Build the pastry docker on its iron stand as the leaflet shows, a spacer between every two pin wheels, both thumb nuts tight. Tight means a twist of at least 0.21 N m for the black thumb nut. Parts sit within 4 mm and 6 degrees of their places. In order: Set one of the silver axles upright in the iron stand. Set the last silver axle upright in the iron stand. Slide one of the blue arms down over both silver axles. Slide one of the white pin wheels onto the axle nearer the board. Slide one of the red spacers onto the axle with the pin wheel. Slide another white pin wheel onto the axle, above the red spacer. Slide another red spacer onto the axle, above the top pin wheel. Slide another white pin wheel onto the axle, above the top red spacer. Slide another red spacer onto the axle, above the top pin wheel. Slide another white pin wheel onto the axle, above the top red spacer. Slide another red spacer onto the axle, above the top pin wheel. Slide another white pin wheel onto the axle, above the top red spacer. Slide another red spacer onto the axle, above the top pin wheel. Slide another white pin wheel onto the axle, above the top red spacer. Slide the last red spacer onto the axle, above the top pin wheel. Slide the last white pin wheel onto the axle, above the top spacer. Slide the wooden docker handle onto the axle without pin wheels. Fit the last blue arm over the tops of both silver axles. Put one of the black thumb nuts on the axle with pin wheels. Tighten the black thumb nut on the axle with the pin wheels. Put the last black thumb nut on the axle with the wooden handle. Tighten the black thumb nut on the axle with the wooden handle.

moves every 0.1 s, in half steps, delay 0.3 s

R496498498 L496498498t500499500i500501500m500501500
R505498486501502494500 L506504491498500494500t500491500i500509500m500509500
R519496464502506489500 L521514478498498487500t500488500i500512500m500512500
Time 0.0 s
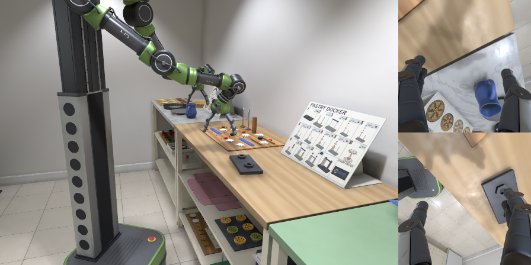C515 R526585574500600500596500473126t500425646i512574647m488574647e462506551 L499580752500600500404500527126t500575645i512426647m488426647e458522683

R539496435502510479500 L541526458494498475500t500489500i500511500m500511500
R555494406502514472500 L558538441492498464500t500489500i500511500m500511500
R563492386501516467500 L570544430488496457500t500489500i500511500m500511500
R561488372501516467500 L577544422488494452500t500489500i500511500m500511500
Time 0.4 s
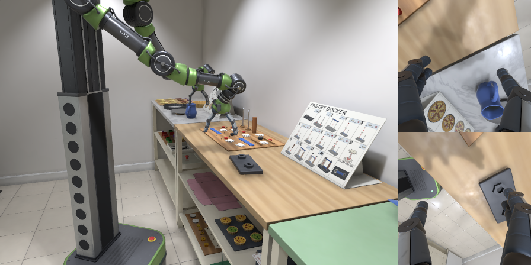C515 R530585569506600501595494470126t500425646i512574647m488574647e460508548 L503583749507600498404508526106t500562646i512439647m488439647e457523682

R553484365501516467500 L578542420486492453500t500489500i500511500m500511500
R542480359498516470500 L576536418485490452500t500489500i500511500m500511500
R528478357496514471500 L574528417483488453500t500489500i500511500m500511500
R518474354496514474500 L570520415481486452500t500489500i500512500m500512500
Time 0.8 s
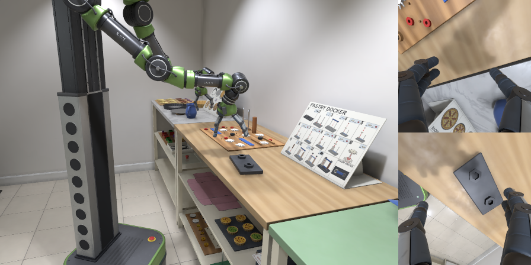C515 R540584552521598500591480463126t500425646i512574647m488574647e458512539 L514589739528596493407529523082t500550646i512451647m488451647e454527676

R507472352494514475500 L565512416479486454500t500489500i500512500m500512500
R499470351492514476500 L564504417477484455500t500488500i500512500m500512500
R490468352491514477500 L559498418477484458500t500488500i500512500m500512500
R482464355491516477500 L556492417475482459500t500497499i500502499m500502499
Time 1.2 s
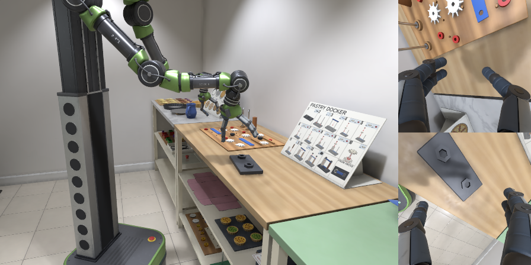C515 R544580529536593497584467456126t500425646i512574647m488574647e453517529 L526593726552585487416553513054t500536646i512465647m488465647e450531670

R473462357489516478500 L552488421474480460500t500490497i500508498m500508498
R467460359489516478500 L547484425472480461500t500495500i500505500m500505500
R460460362488514479500 L541478426470480462500
R452458365486514481500 L537474429470480465500t500498500i500502500m500502500
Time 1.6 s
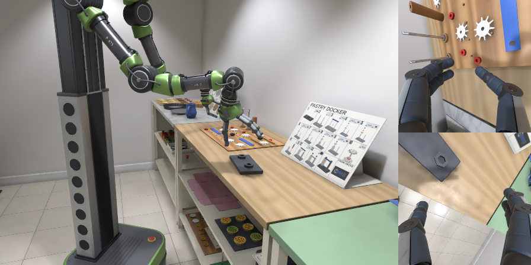C515 R542574503547587488574453451126t500425646i512574647m488574647e445522522 L538592711572567483432573495031t500524644i512476646m488476646e446534664

R444454368484516482500 L533470432467478467500t500485495i500511497m500511497
R437454371484516482500 L530468436467478467500t500499500i500501500m500501500
R430452375484516482500 L526464440465478469500t500504502
R424450380483516483500 L520464442465478471500
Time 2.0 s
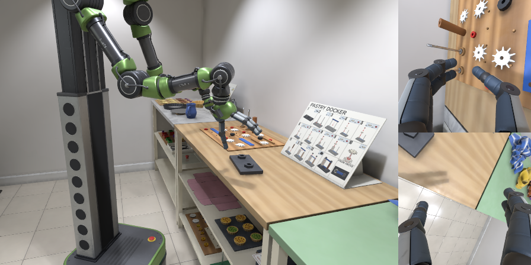C515 R537568484554581480565444450126t500425646i512574647m488574647e437526517 L544589701584552483446581478020t500518644i512481646m488481646e441537659

R417448385481516484500 L516460447463478472500t500503501
R413446390481516484500 L513460449462478475500
R408444396481516484500 L509460454461478476500
R403444402479518485500 L506458457461478476500
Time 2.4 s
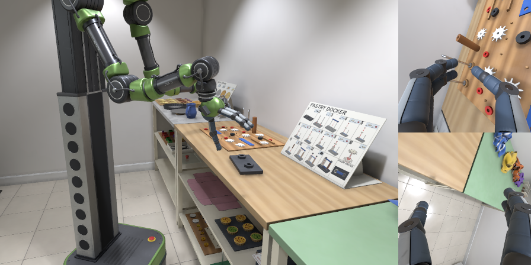C515 R526561465560574468555433450126t500425646i512574647m488574647e428530513 L548583692593534486463582456024t500521646i512480646m488480646e436539654

R396442407479518488500 L504460460459478478500
R394440414479518488500 L499458464458478479500
R390438419477518489500 L497460468459480480500
R387436426477518489500 L492460469457480482500
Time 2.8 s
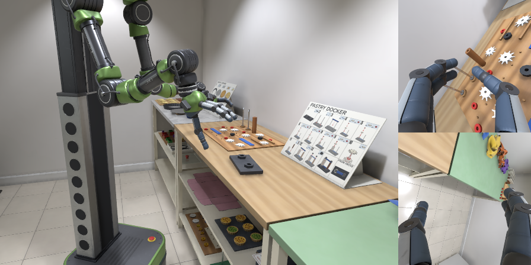C515 R509551447562564454544423453126t500425646i512574647m488574647e419534512 L550575685598519493481572434024t500521646i512480646m488480646e431540649

R385436433477518489500 L490462473457480482500
R385436440476518490500 L487464475456480483500
R396444452480516492500 L485464479455482486500
R416452462483512493500 L484466482453482487500
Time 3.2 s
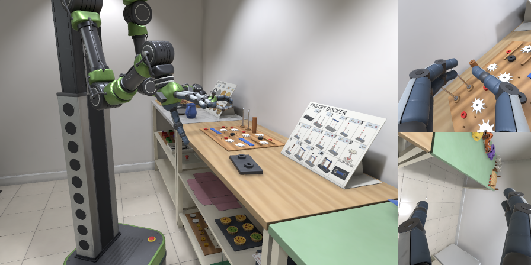C515 R494542436561555443536417458126t500425646i512574647m488574647e411536514 L549570680600509500494558419024t500521646i512480646m488480646e425541645

R442468475488510497500 L483466483453484487500
R467482485 L481468484453484487500
L478472486455484488500
L477474489453484489500
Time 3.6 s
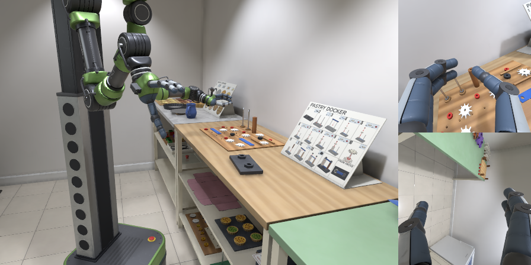C515 R480534429558546433530411465126t500425646i512574647m488574647e405538516 L547564677600503509507537407024t500521646i512480646m488480646e420541641

L479482491457486492500
L481492491464488491500
L486502495475492493500
L490504497485496496500
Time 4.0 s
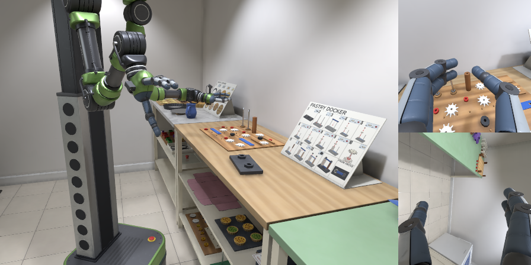C515 R478533428557545432529411466126t500425646i512574647m488574647e405538516 L544560675599501517516512402024t500521646i512480646m488480646e415541638

hold
hold
hold
hold
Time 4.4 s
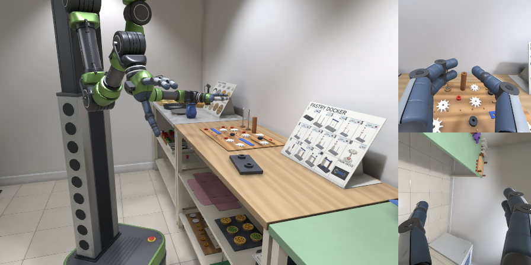C515 R478533428557545432529411465126t500425646i512574647m488574647e405538516 L543560675598501520520500402024t500521646i512480646m488480646e413541636

hold
hold
R497496502 L497498502
hold
R497496502
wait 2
B500501500
